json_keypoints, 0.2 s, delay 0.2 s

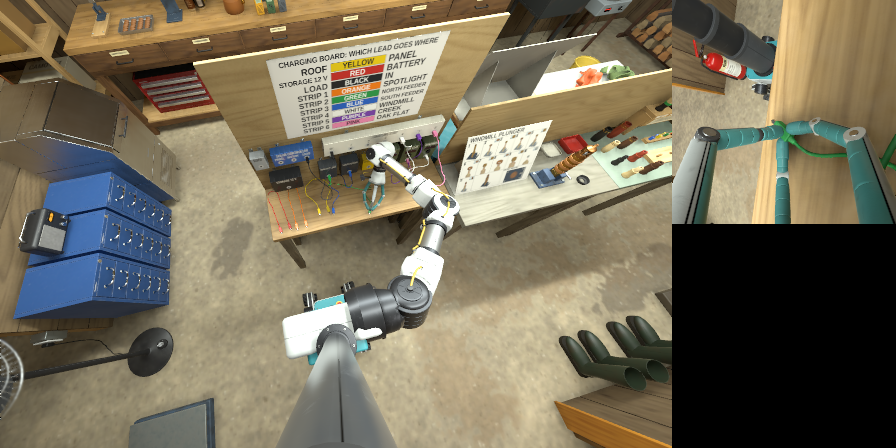R 485 -309 15, -53 26 -81, 73 -35 -59, 6, tips 0 -7 196, 10 4 198, -10 4 198. Base. Camera 39 -23 1048, 36 -9 -93, -24 -97 0
{"arm": {"points": [548.7, -339.9, 112.1, 475.2, -304.3, 23.2, 494.3, -313.6, 7.6], "thumb": [0.0, -7.3, 195.9], "index": [10.2, 3.8, 197.6], "middle": [-10.0, 3.6, 197.7]}, "base": [0.0, 0.0, 0.000]}

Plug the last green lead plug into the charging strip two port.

{"arm": {"points": [544.0, -340.9, 112.0, 468.1, -304.3, 25.4, 487.8, -313.8, 8.5], "thumb": [0.0, 0.7, 193.9], "index": [-14.8, -3.1, 187.7], "middle": [15.0, -3.3, 187.8]}}
